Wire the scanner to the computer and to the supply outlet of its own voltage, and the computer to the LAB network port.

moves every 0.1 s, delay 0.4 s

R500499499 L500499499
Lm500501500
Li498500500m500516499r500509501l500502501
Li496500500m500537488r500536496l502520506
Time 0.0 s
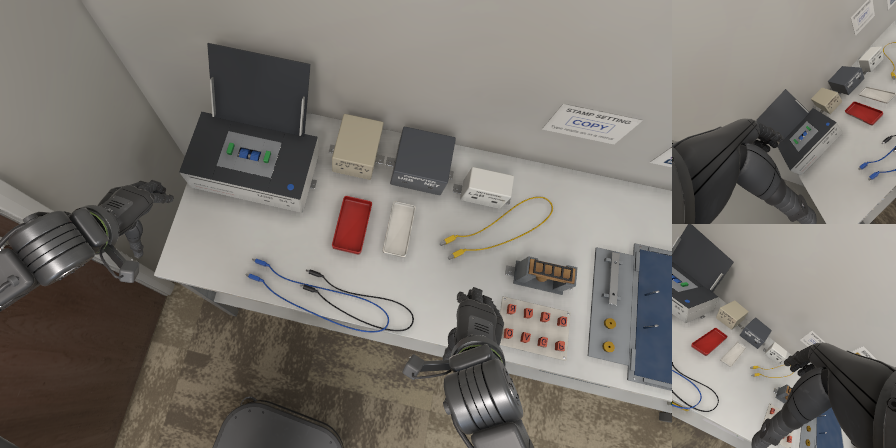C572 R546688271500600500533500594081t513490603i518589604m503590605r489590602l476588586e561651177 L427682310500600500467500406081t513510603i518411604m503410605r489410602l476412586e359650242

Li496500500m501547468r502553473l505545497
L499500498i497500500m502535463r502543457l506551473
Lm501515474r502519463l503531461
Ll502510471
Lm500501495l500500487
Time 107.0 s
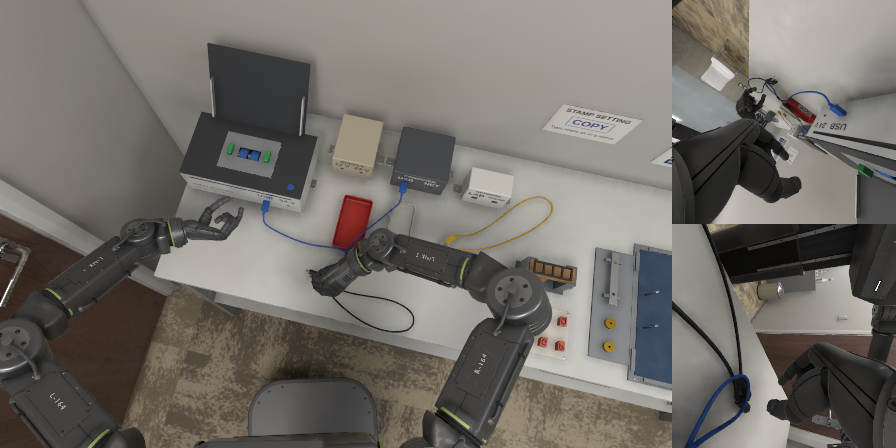C572 R491775307439574529453496412012t513522605i513556606m505536563r492534556l482533550e576700281 L443749342559498581426459553014t513479604i513442606m505464562r492466555l482467550e369705260

R502500500 L502499498
hold
hold
R501500499
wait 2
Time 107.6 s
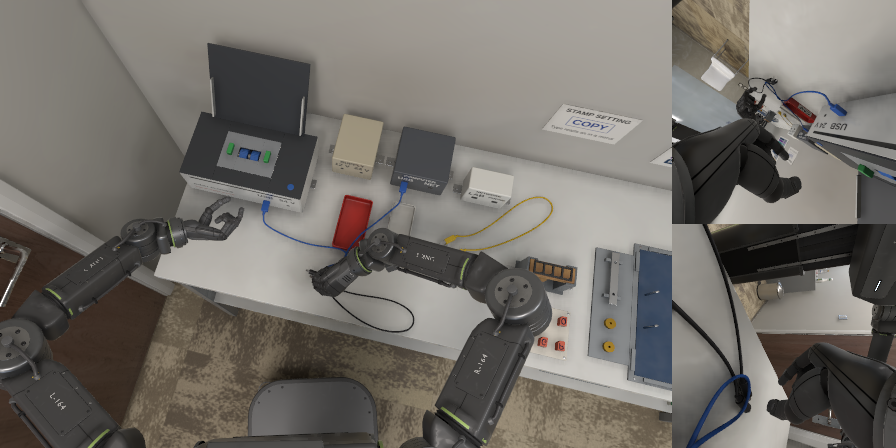C572 R491776308439574529453496412012t513522605i513556606m505536563r492534556l482533550e576700281 L444749342559498581426459553014t513479604i513442606m505464562r492466555l482467550e369705260

R498501501500497500500t500506500i500494500
R496503504500494500500
R494506508500492500500t500506500i500493500
R493508510500491499500t500505500i501493500
R492511510500491499500t500505500i501493500
R492513509500492500500t500505500i501493499
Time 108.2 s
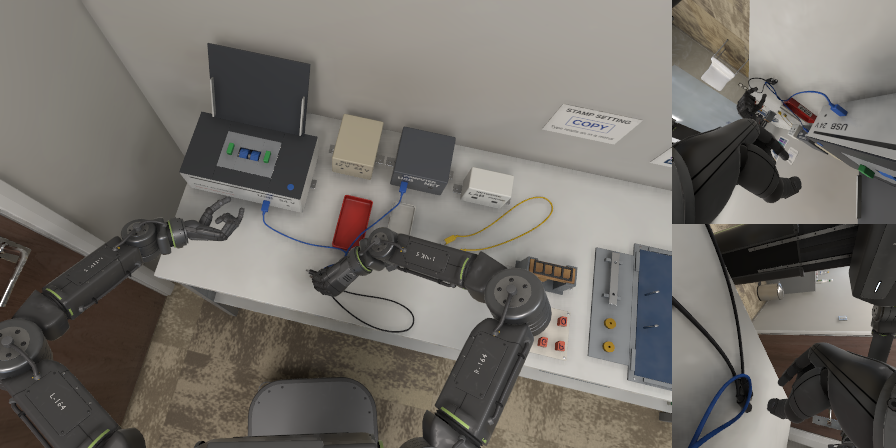C572 R491776308439574528455496411008t513525605i513553606m505536563r492534556l482533550e576700281 L444749342559498581426459553014t513479604i513442606m505464562r492466555l482467550e369705260

R493515508t500506500
R495516506t500502499i500496499
R497514504t500507497i501492497m500500499r500500499l500500499
R498510502t500506498i501494498m500500497r500500497l501500498
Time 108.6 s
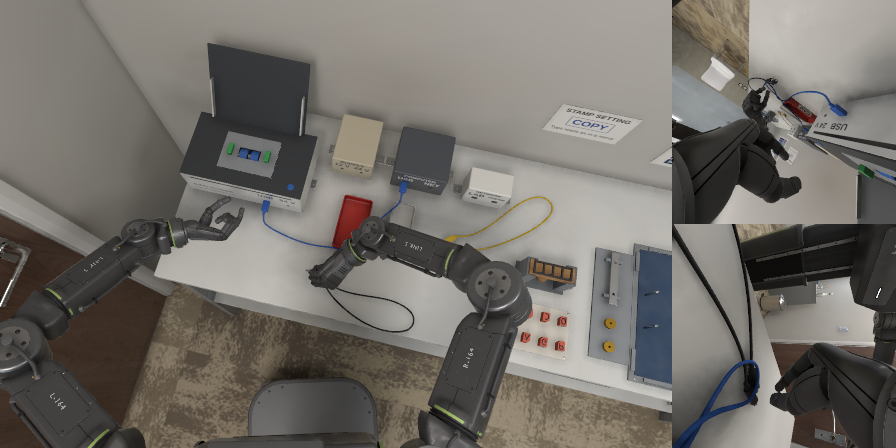C572 R488779311437575520465496406000t513531605i514545606m505537563r492534556l482533550e569703285 L444749342559498581426459553014t513479604i513442606m505464562r492466555l482467550e369705260

R497505502
R494502503m500500497r500500497l501500498
R489501505t502510496i502490496m500500498l500500498
R486501507t502515494i503486494m500500497r500500498l500500498
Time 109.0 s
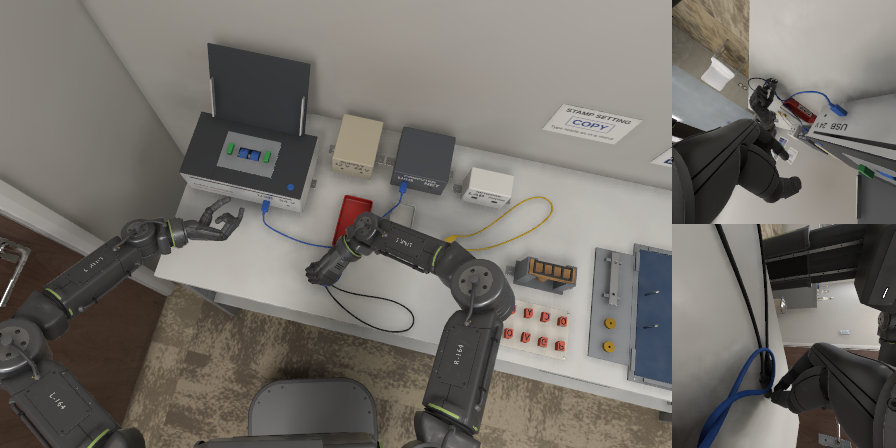C572 R486785314436574518468495405000t512533604i514542605m505537562r492534555l482533550e564708287 L444749342559498581426459553014t513479604i513442606m505464562r492466555l482467550e369705260

R485501508r500500498l500500498
R484501508m500500497r500500498
R486500507r500500498l500501498
R488500505m500500498r500500498
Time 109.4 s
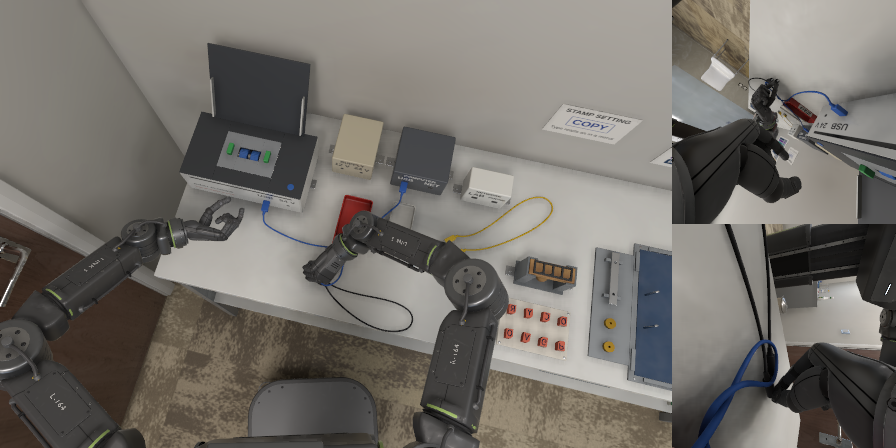C572 R484785315436574519468495405000t512534604i514542605m505537558r492534552l482533547e562710288 L444749342559498581426459553014t513479604i513442606m505464562r492466555l482467550e369705260

R494496503m500500498r500501498l500501498
R499491500t503513495
R504486498t502507497i501493497m500500501r500500501l500500501
R508483496t502496500i500505500m500500505r500498503l500500503 L501499499
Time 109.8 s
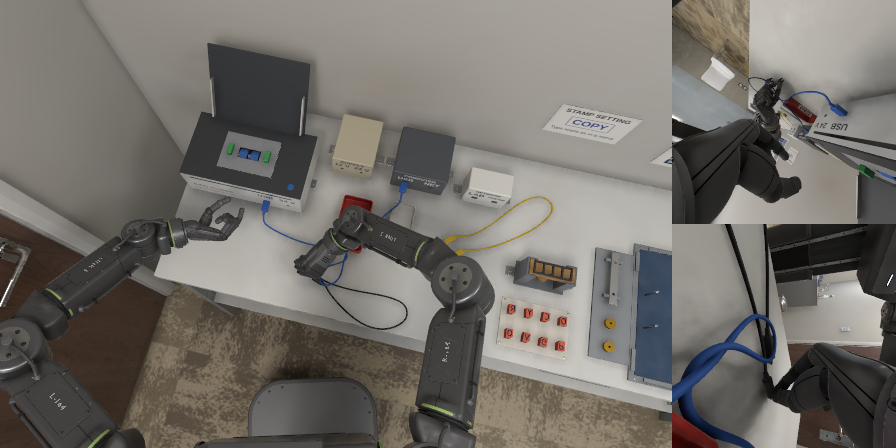C572 R478785318436574518468495405000t511535604i514542605m505537555r492533549l482534545e555711290 L444749342559498581426459553014t513479604i513442606m505464562r492466555l482467550e369705260

R509484496t501488500i498514500m500501507r500500504l501498504
R509488496i499514500m500500505r500500504l500499505
R506493497m500500502
Rt500496500m500500502
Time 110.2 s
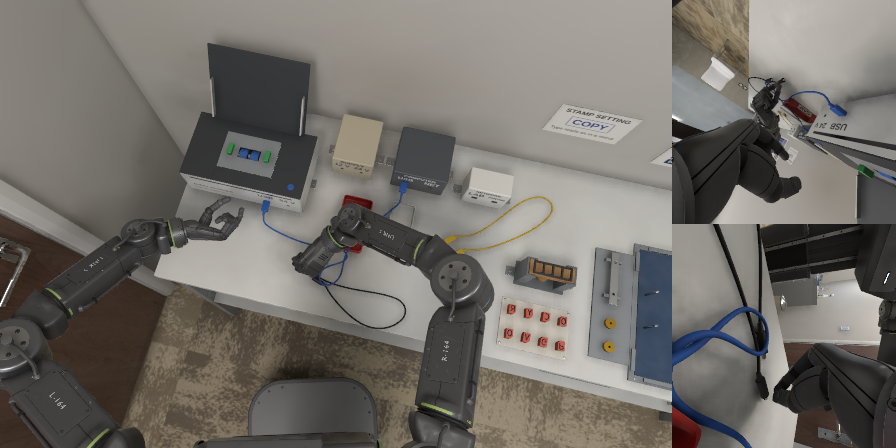C572 R478783318436574519467496406000t511534604i514542605m505537555r492534549l482534544e556710290 L443749342559498581426459553014t513479604i513442606m505464562r492466555l482467550e369705260

Rr500500502
hold
hold
hold
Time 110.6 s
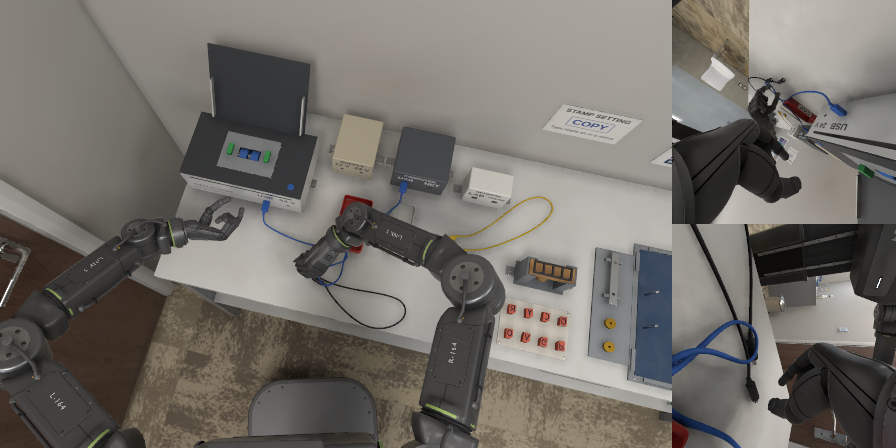C572 R481779318436574519467496406011t512523604i513556605m506537561r492533554l482533550e560706289 L444749342559498581426459553014t513479604i513442606m505464562r492466555l482467550e369705260

R501503499
R502507500
R502512500500499500500
R502515500
R501518500e491511501
R501517500
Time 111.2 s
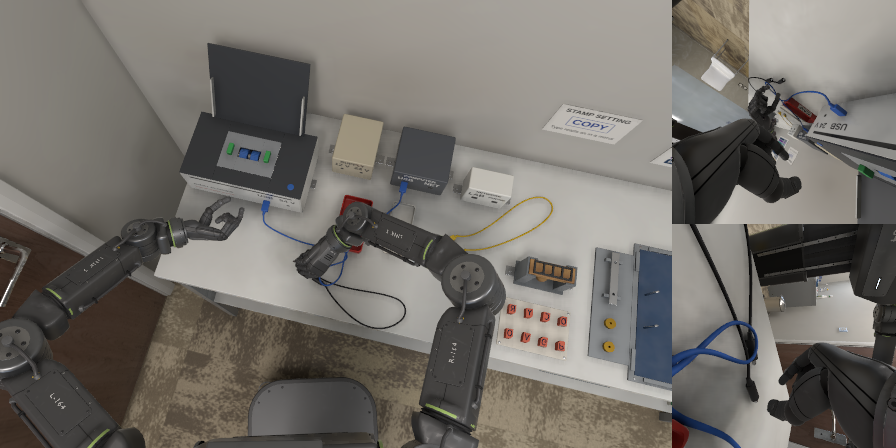C572 R481779318436574519467496406012t512522604i513557605m506537562r492533555l482533550e560707289 L444749342559498581426459553014t513479604i513442606m505464562r492466555l482467550e369705260

R501514499
R501510499
hold
hold
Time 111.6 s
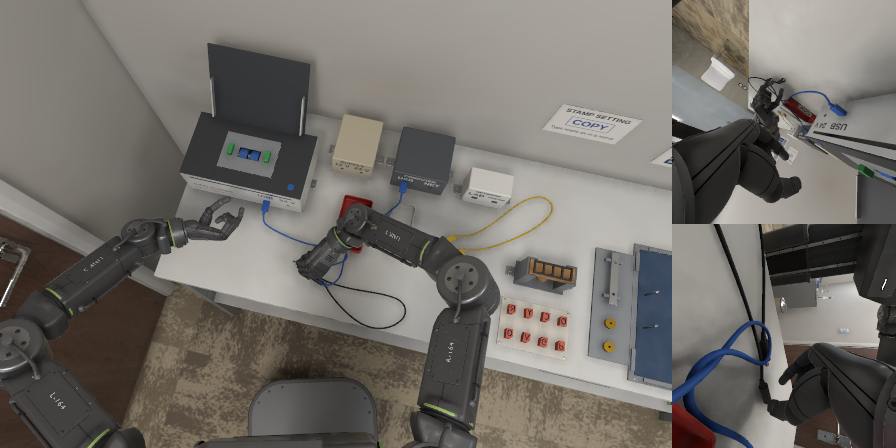C572 R481784318435574518468495405012t512522604i513557605m506537562r492533555l482533550e558710289 L443749342559498581426459553014t513479604i513442606m505464562r492466555l482467550e369705260

Rt502500501
Rt502504500i500496500
hold
Rt502505500
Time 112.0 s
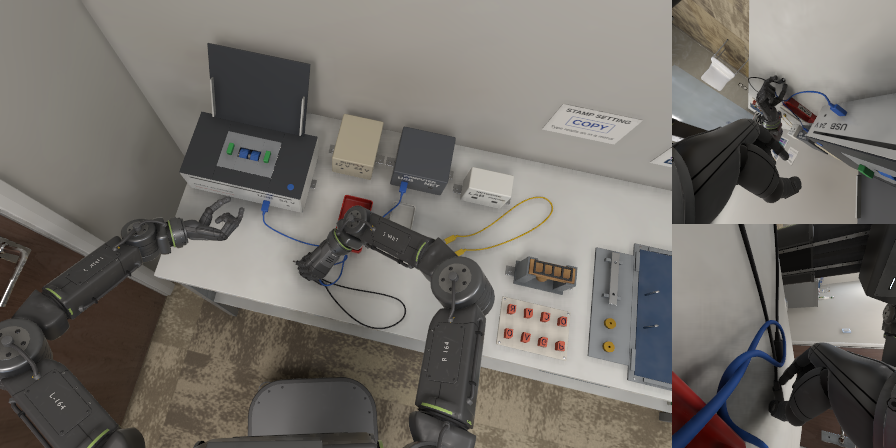C572 R481788318435574518468496405012t511522604i513557605m506537562r492533555l482533550e557712289 L444749342559498581426459553014t513479604i513442606m505464562r492466555l482467550e369705260

Ri500495500
Rt502504500
Rt502505500i501495500
Ri501493500
Rt502504500
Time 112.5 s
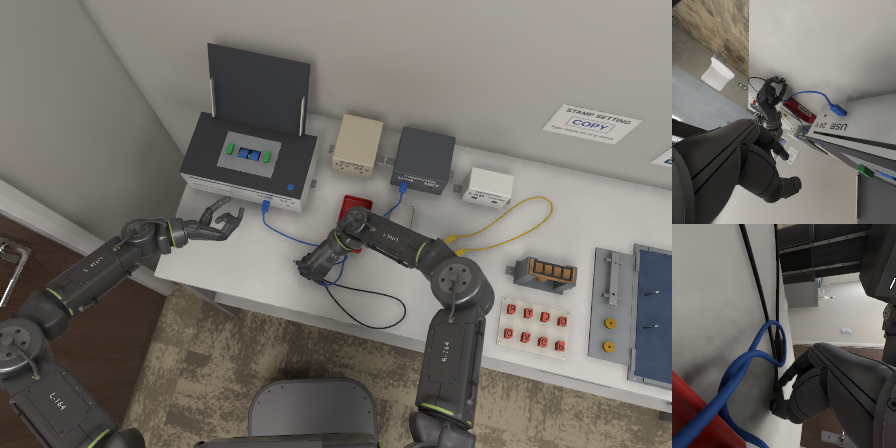C572 R481788318435574518468496405009t510525604i513555605m506537562r492533555l482533550e557712289 L444749342559498581426459553014t513479604i513442606m505464562r492466555l482467550e369705260

Rt501504500i501491499
Rt502505498i502491497
Rt502510496i502486494m500500498r500501498l501500498
Rt503515494i504482492m500500497r500500497
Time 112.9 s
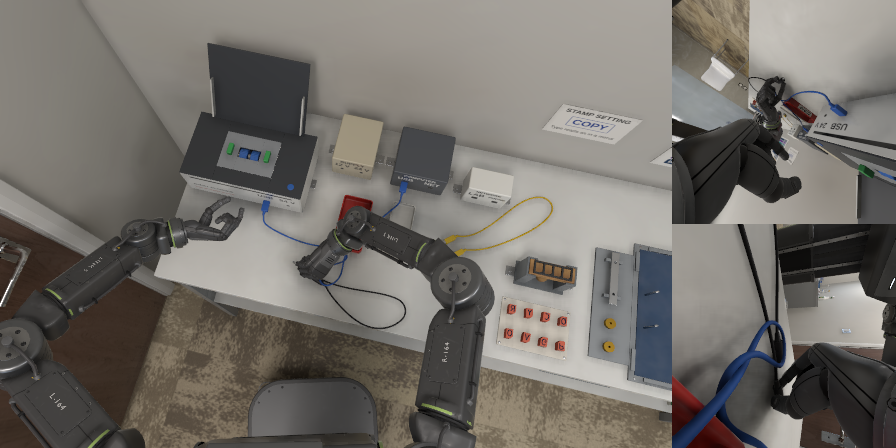C572 R481788318435574518468495405003t511529604i513552606m506537562r492533555l482533550e557713289 L443749342559498581426459553014t513479604i513442606m505464562r492466555l482467550e369705260

Ri503483493
Rt502514495m500500497r500500498l500500498
Rr500500498
Rm500500497r500500498l500500498
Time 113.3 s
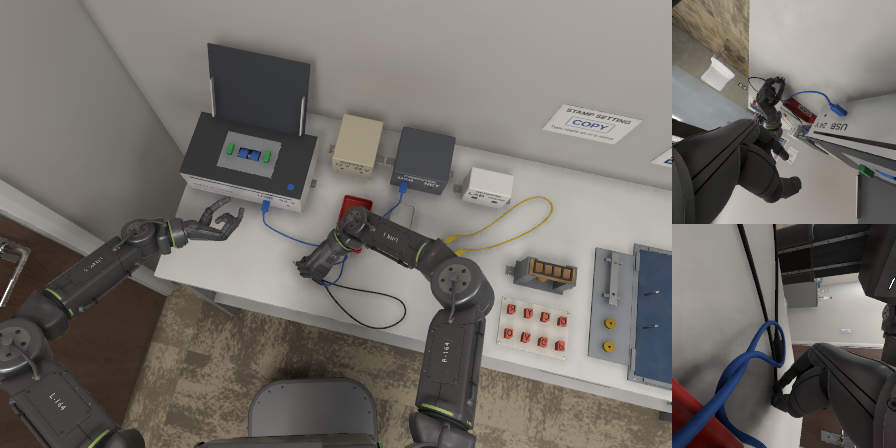C572 R481788318435574518468495405001t512530604i513550606m506537562r492534555l482533550e556713289 L443749342559498581426459553014t513479604i513442606m505464562r492466555l482467550e369705260

hold
Rm500500497r500500498l501501498
hold
hold
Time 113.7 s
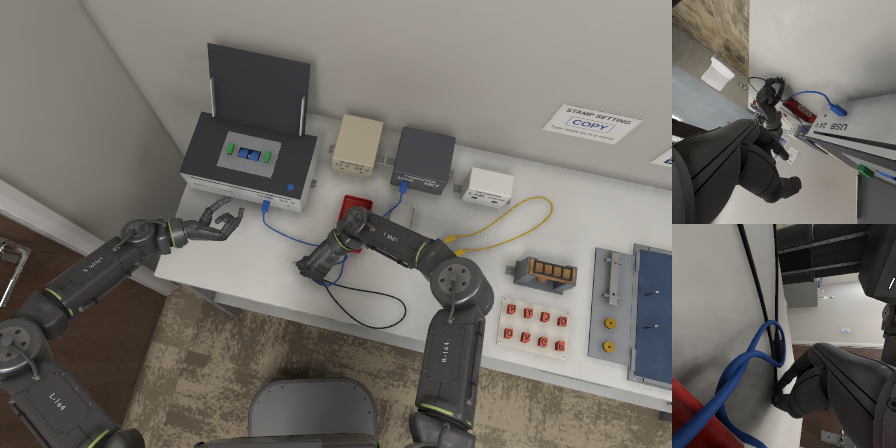C572 R481788318435574518468495405000t512531604i513550606m506537557r492533551l482533546e556713289 L443749342559498581426459553014t513479604i513442606m505464562r492466555l482467550e369705260

R500490500501502500500t503516494i504481493m500500498r499501498l500500498
R499479500501504500500
R497472501501511500500t502514495i502484494
R495473501500518500500t502509497i499490496m500501499r500501499l500501499
R493477502500524500500t503508498i499492497
R492481503500525500500r500502500l500501500
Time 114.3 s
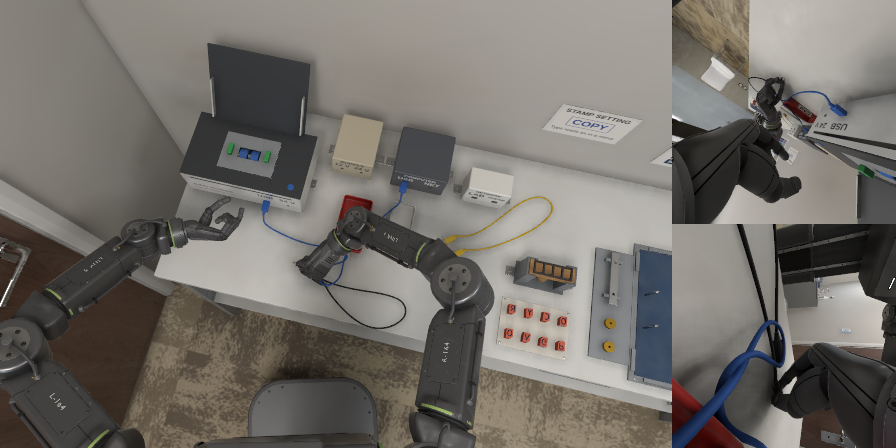C572 R481787318436574518468495405000t512531604i514549606m506537554r492534549l483534544e557712289 L443749342559498581426459553014t513479604i513442606m505464562r492466555l482467550e369705260

R491485504500526500500m500500501
R490488505500526500500
R490491506500526501500
R490493506500526501500
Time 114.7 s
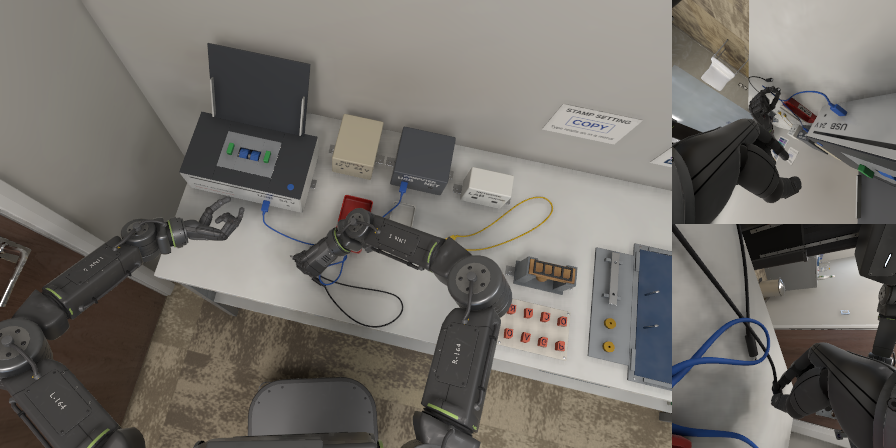C572 R479778319441574530451496413001t511530604i514549606m506538552r492535547l482535543e563705288 L444749342559498581426459553014t513479604i513442606m505464562r492466555l482467550e369705260

R490495507500526500500
R489497508500526500500
R489499509501526500500
R490500510501526500500t502511496i501490496
